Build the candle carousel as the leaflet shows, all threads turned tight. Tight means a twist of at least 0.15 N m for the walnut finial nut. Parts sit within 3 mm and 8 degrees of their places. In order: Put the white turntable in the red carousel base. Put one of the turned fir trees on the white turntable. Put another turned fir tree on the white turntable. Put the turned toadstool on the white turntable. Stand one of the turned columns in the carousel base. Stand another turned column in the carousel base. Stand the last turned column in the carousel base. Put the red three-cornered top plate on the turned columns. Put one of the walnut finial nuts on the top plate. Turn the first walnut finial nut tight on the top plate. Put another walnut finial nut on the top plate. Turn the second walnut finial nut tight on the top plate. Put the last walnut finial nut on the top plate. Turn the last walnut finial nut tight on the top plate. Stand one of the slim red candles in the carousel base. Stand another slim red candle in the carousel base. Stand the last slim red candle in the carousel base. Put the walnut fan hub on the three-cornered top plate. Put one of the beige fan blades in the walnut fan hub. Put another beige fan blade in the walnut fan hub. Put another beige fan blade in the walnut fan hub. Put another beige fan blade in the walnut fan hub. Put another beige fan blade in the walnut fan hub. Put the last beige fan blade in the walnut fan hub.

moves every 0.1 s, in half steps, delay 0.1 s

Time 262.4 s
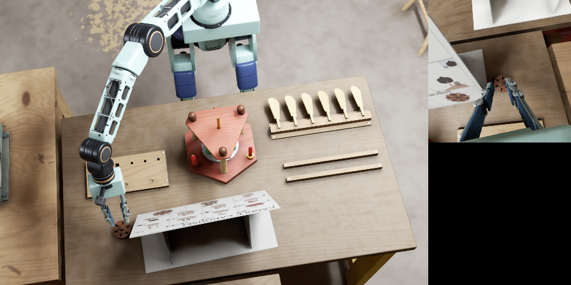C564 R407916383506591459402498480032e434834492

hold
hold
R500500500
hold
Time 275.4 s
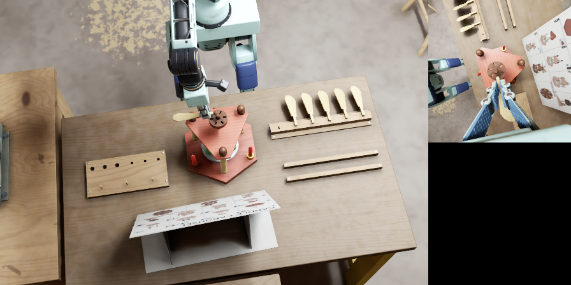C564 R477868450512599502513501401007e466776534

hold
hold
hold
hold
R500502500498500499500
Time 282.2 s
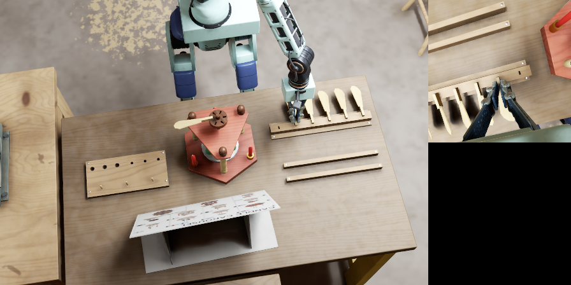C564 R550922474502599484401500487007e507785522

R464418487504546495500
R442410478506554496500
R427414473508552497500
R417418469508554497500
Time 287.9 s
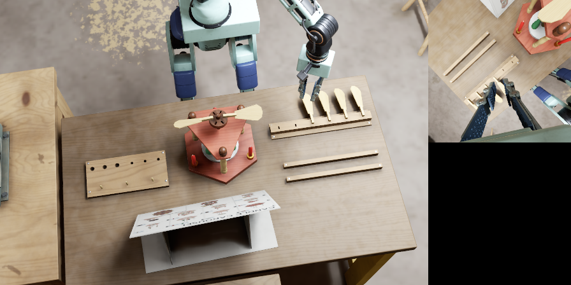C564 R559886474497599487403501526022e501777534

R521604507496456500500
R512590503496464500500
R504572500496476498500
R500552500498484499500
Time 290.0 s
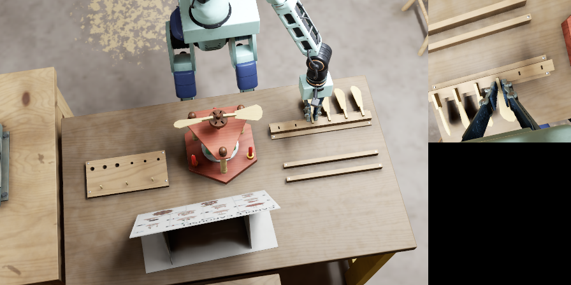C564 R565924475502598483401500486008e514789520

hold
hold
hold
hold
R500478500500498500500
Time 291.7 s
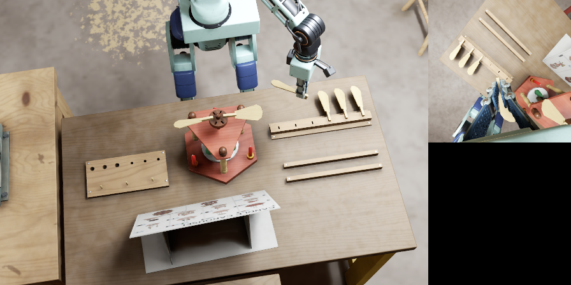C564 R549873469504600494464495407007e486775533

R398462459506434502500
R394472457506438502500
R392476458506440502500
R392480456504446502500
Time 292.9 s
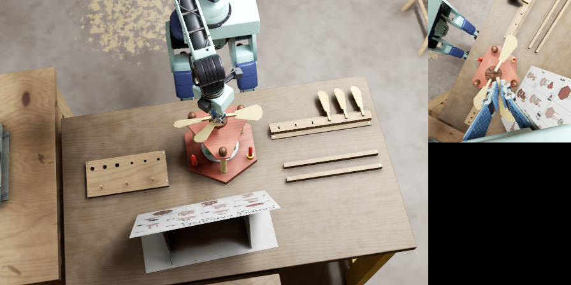C564 R484864443504599509586502449007e458784521

R494526498501476498500
R499514502500490500500
hold
R500500500
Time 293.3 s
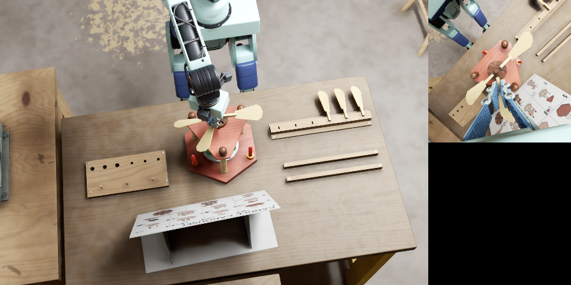C564 R483869443503599511593501464007e457785519

hold
hold
R500502500502500496500
R498506499503500493500
R498508499503500493500
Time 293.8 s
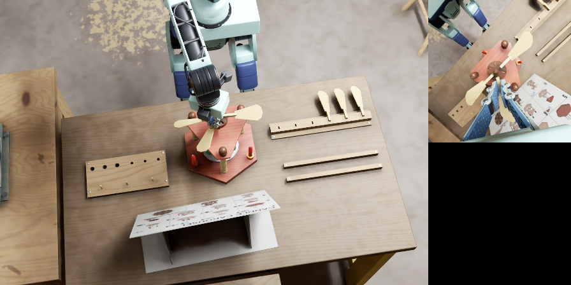C564 R483869443505599511593499463007e455786519

R500508500
R502510501
R500512500
R500510500
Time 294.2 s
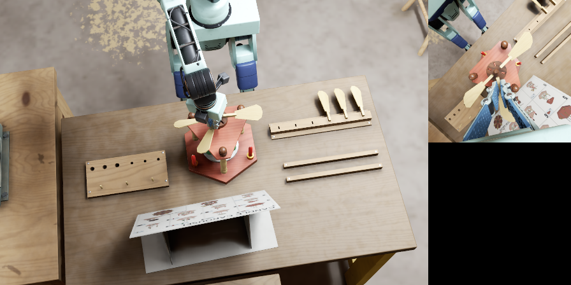C564 R483871443507599512593498463007e455787518

R500510500
R500510500
R500510500
R500508500
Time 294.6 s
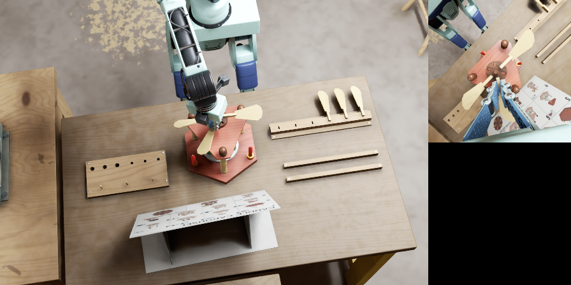C564 R482873443507599512593498463007e454787518

hold
hold
hold
R500500500500500500512
hold
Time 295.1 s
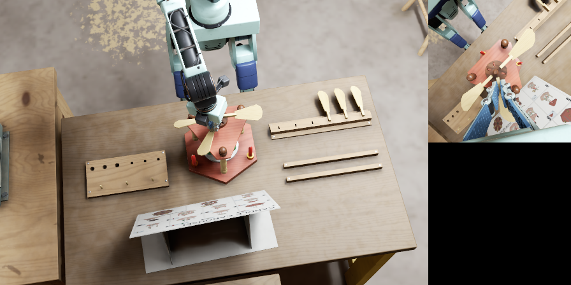C564 R482874443507599512593498463007e454787518

hold
hold
R500488500
R500468500500498500500
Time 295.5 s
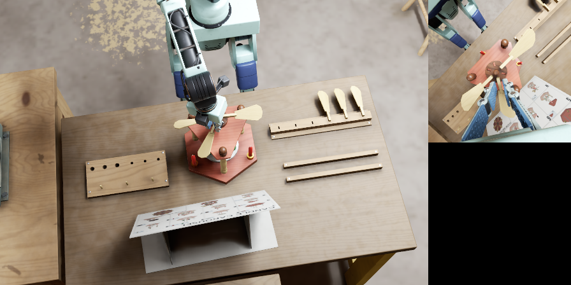C564 R482874443507599512593498463019e454787518

R517450507498494499500
R543442516496488500500
R574450525496484500503
R598474535496484500500
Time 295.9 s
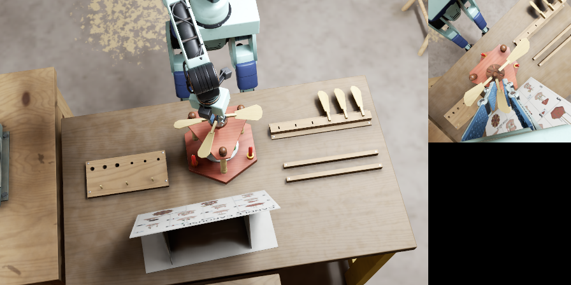C564 R488863445507599510595497469019e459783522

R608496537497486501500
R610508538497490501500
R611514536497490501500
R608518537497490501500
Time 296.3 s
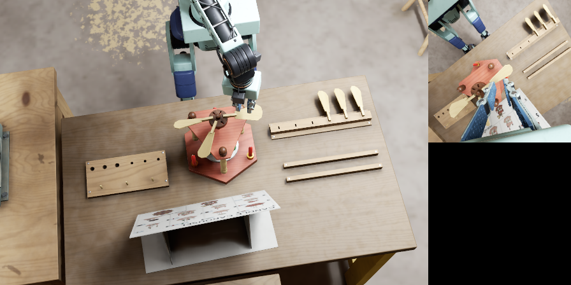C564 R509862452505599509597497478022e465780524

R608522537498490499500
R610522538496490498500
R608524537496490498500
R606524537496490498500
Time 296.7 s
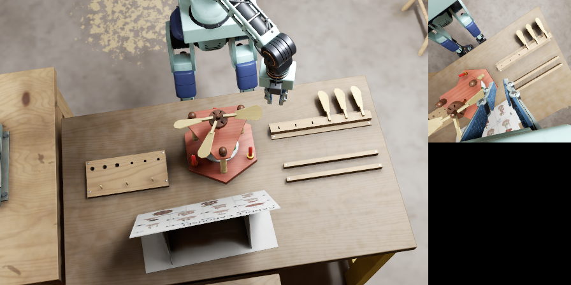C564 R535867462504600507599497486022e476781521

R606530537497488501500
R604538536496488500500
R599550533496488498500
R587562531496486498500
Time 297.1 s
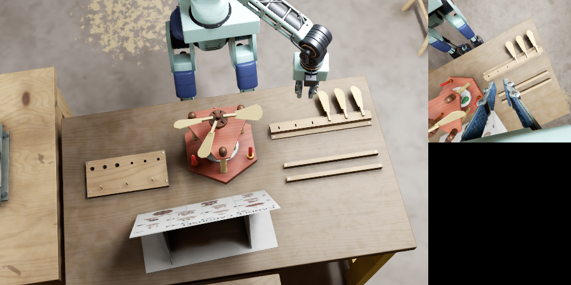C564 R559875470502600504600498495022e487786514

R579576525496486500500
R569590523496486500500
R551598517496486498500e542544462
R533600510496488498500
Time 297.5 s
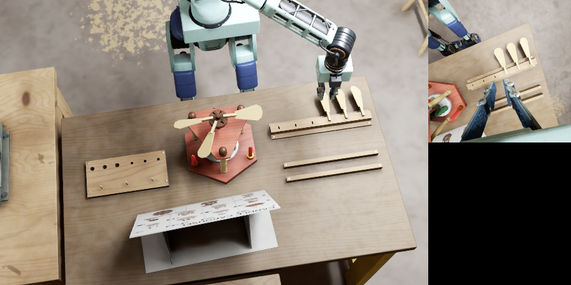C564 R575893476500600502600499506022e499794506

R520592504496490498500
R512580503498492499500
R504562502498494499500
R500544500498496499500
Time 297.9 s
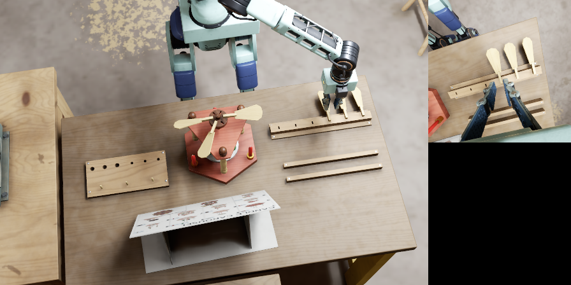C564 R579910477500600501599500512022e504801502

R498524499
hold
R500502500
hold
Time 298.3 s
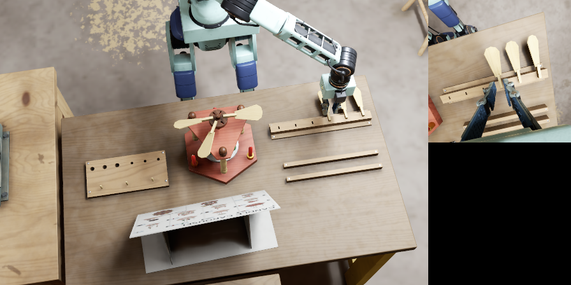C564 R579916477500600500599500514022e505803500

hold
hold
R501518498500498500500
R503536499
R502540501
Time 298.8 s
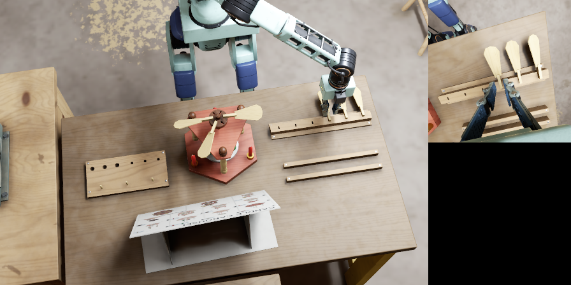C564 R579920477500600500599500515022e506805499

R500528500
R500514500
hold
hold
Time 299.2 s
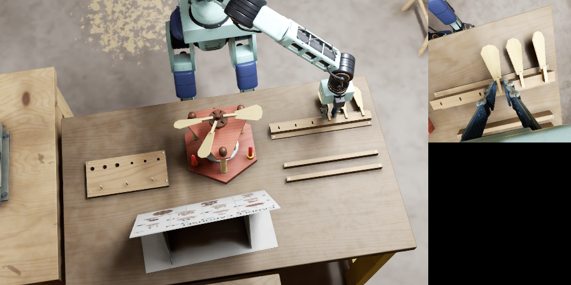C564 R579924477500600500599500515022e508807498

R498500499500500500478
hold
hold
hold
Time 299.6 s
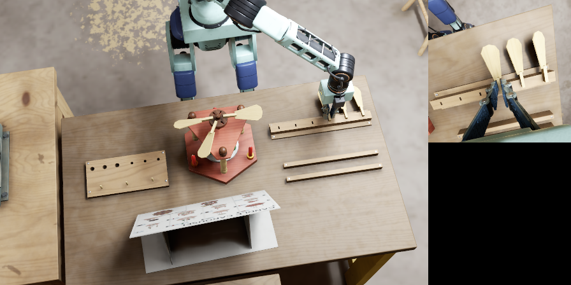C564 R579924477500600500599500515007e507807498

hold
hold
hold
hold
R500478500
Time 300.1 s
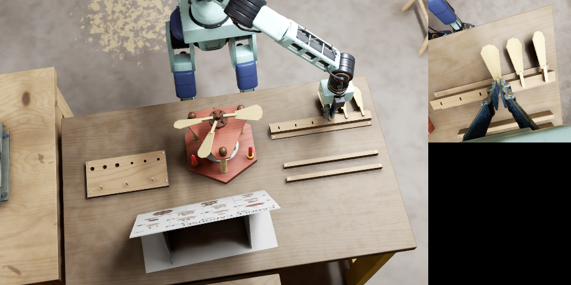C564 R579924477500600500599500515007e507807498

R496454500500502500500
R475432502500508500500
R449426507503514499500
R423426506503514499500
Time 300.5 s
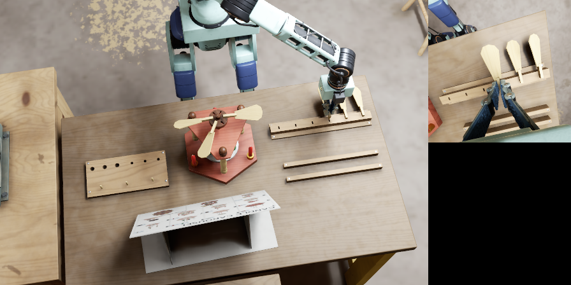C564 R576913477501600500599499511007e500798503

R405430508504514502500
R397438508504514502500
R392440508504514502500
R392440504506514501500
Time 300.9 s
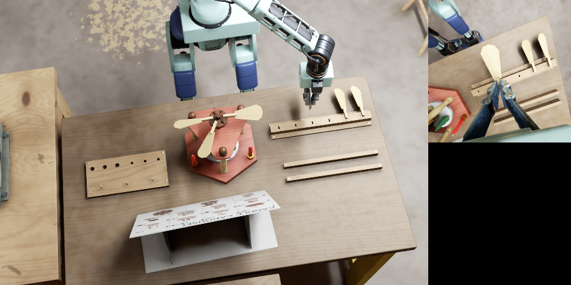C564 R555898478502600501600498500007e483784516

R392440498506514501500
R394440489506516502500
R396440484504516502500e462472564
R400440475504514502500
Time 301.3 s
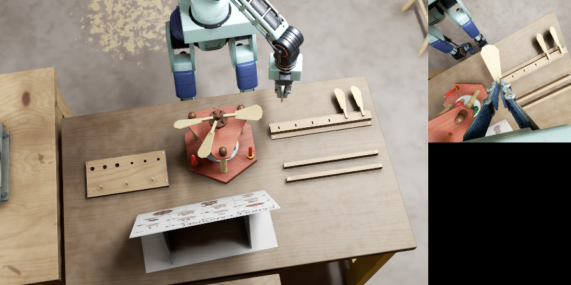C564 R532885477503600503599498489007e472776532

R399440468504514502500
R400438460504516500500
R404440455504514500500
R405444453504514502500
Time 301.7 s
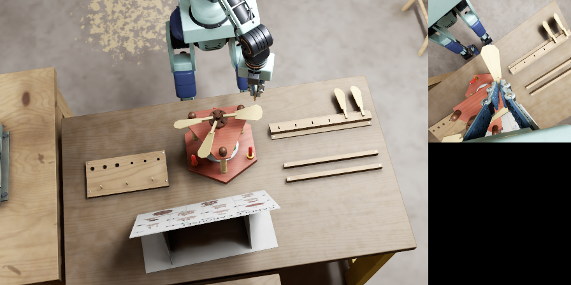C564 R513873471503600505598498479007e469773539

R410454455504514502500
R421476460504514502500
R435502468502514501500
R466522483502510501500
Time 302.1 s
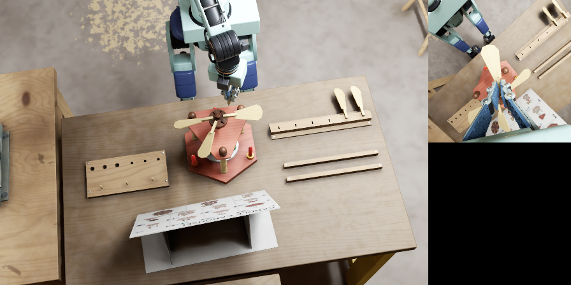C564 R492864460504600508595499467007e463775537

R490526493500506500500
R499518497499502502500
hold
hold
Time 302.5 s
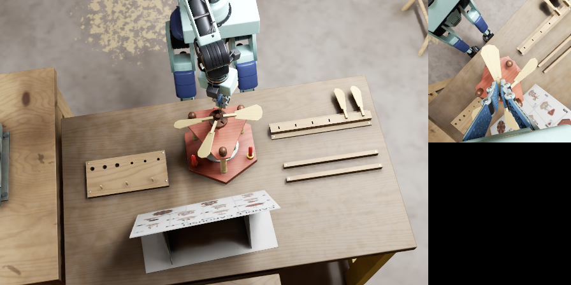C564 R489868459504600508593499464007e461776535

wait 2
R500502500
R500504500499502502500
R501508498
R503510499
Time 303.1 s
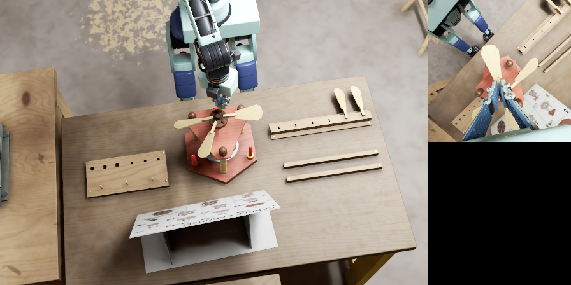C564 R489869459503600508593500463007e462776535

R500510500497500501500
R498510499
R499508502
R499510502496502498500
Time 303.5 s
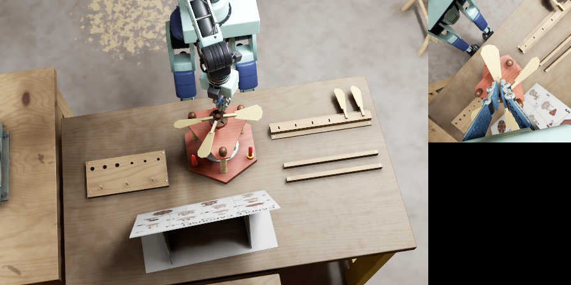C564 R489871459503600506593500463007e462776535

R501510503494502499500
R501510503
R502508501497500501500
hold
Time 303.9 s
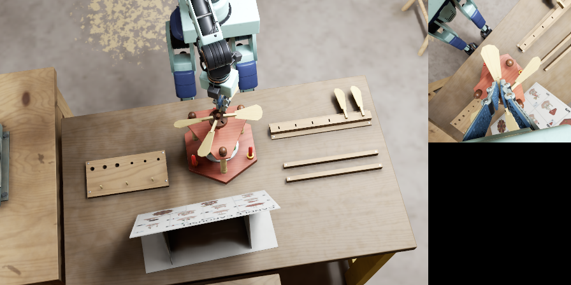C564 R489873459503600503593499462007e463775537

R500500500498500499500
hold
hold
hold
